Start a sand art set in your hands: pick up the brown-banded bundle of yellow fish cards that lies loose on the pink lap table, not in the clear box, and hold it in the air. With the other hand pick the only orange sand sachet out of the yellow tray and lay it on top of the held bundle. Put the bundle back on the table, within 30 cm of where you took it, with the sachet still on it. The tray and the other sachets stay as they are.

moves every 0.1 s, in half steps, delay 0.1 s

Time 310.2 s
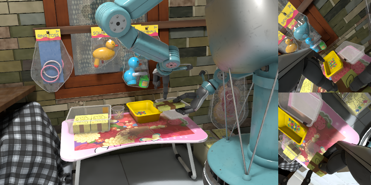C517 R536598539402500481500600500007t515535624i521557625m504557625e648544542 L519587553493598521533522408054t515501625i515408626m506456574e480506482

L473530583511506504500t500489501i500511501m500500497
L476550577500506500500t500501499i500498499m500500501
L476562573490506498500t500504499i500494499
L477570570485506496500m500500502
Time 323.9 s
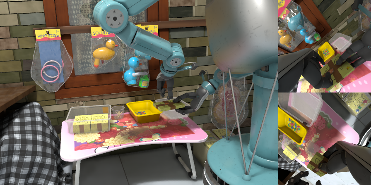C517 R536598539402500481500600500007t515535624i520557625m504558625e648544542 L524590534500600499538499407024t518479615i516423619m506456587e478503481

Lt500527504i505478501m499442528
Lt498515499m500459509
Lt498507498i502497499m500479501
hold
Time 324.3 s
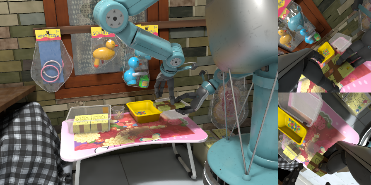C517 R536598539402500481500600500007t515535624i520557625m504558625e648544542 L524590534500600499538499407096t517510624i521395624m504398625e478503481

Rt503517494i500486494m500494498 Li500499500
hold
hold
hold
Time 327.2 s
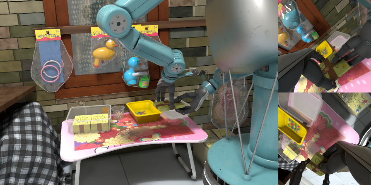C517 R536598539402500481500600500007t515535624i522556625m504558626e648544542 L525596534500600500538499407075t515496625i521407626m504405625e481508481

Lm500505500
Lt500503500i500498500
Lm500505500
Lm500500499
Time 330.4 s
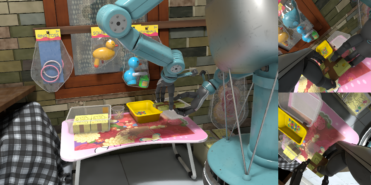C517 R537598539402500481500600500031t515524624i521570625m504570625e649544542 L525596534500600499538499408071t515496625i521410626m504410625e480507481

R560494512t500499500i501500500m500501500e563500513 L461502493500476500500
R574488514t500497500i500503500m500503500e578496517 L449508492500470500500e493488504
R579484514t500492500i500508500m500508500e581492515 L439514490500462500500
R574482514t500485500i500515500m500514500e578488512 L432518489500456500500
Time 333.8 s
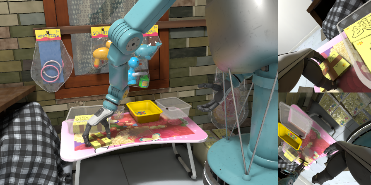C517 R563593544402500481500600500081t515499625i521594626m504595625e676542546 L453628522502600500586498552076t515499625i520407626m504408625e488521495

Lt500502500i500497500m500498500
L499494498t500508499i500490498m500490500
L502484499t500511498i501488497m500487500
L506468499498500501500t500510498i501491498
L513454498496500504500t500506499i501496500
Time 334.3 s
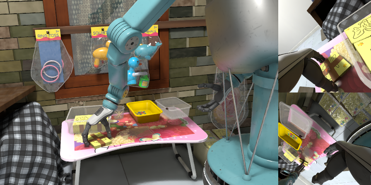C517 R563593544402500481500600500081t515499625i521594626m504595625e676542546 L454627522502600500586498552093t515506624i521398625m504398625e487520494

L525444496493500513500
L539440494489500519500t500501500
L554438491485500523500
L563440488482500527500e503502501
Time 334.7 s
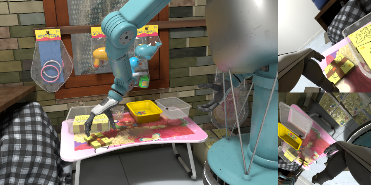C517 R563593544402500481500600500081t515499625i521594626m504595625e676542546 L458615521494600495585508551096t515512623i521395625m504394625e484515489

L562446489483500529500
L555454493486500525500
L539468494488500517500
L525482496492500511500
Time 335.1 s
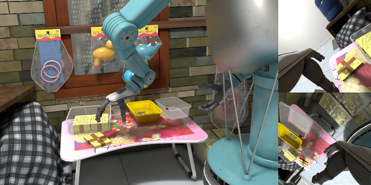C517 R563593544402500481500600500081t515499625i521594626m504595625e676541546 L470603518475596484582529549096t515512623i521396625m504394625e485516489

L513492498
hold
hold
hold
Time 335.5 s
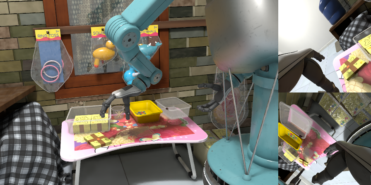C517 R563593544402500481500600500081t515499625i521594626m504595625e676541546 L473601518471594481580535548096t515512623i521396625m504394625e486518490

hold
hold
hold
hold
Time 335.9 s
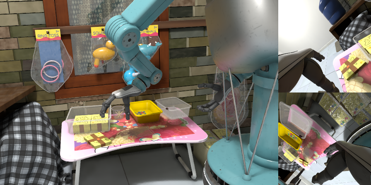C517 R563593544402500481500600500081t515499625i521594626m504595625e676541546 L473601518471594481580535548096t515512623i521396625m504394625e486518490

hold
hold
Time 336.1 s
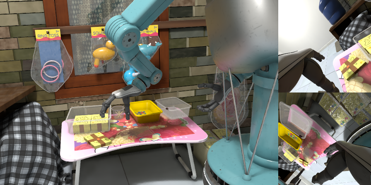C517 R563593544402500481500600500081t515499625i521594626m504595625e676541546 L473601518471594481580535548096t515512623i521396625m504394625e486518490

hold
hold
hold
hold
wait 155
done
